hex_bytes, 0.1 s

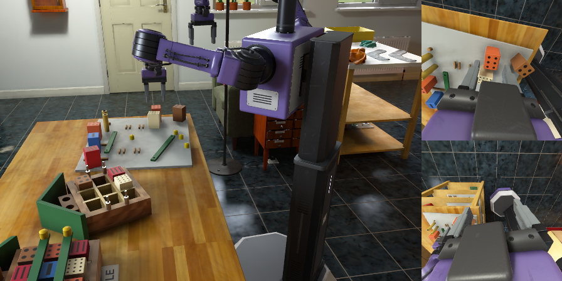R -36 318 1753, 0 100 0, 94 0 35, 94. L -220 490 1454, 0 100 0, 99 0 14, 52. Base. Camera 596, 0 42 91, 100 0 0

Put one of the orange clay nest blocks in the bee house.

8008008008008008000008017FF8617FF7FF7F2711800800800
